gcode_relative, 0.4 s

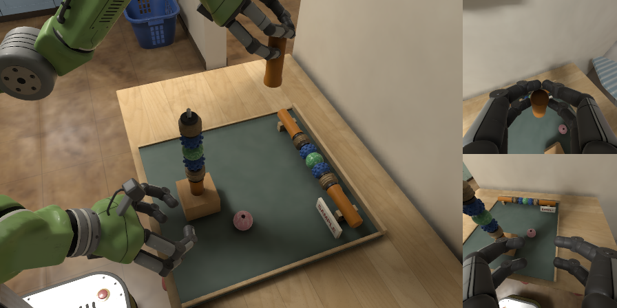R 431 -161 219, 78 15 -60, 19 -98 0, 40, tips 18 -28 131, 18 28 131, -18 28 130, -18 -28 131. L 666 9 406, 73 -34 -60, -43 -91 -1, 0, tips 18 11 142, 18 -6 141, -18 -20 146, -18 20 146. Base. Camera 402 -460 731, 23 61 -76, 94 -35 1

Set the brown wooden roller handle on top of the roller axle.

T1 G91 G1 X0.0 Y0.0 Z0.0 A0.0 B0.0 C0.0 S39.5
T2 G91 G1 X-0.6 Y0.3 Z7.3 A0.0 B0.0 C0.0 S0.0
T2 M100 (thumb) 0.0 -1.4 0.0
T2 M100 (index) 0.0 2.2 -1.0
T2 M100 (middle) 0.0 2.0 -1.0
T2 M100 (ring) 0.0 -2.0 -1.0
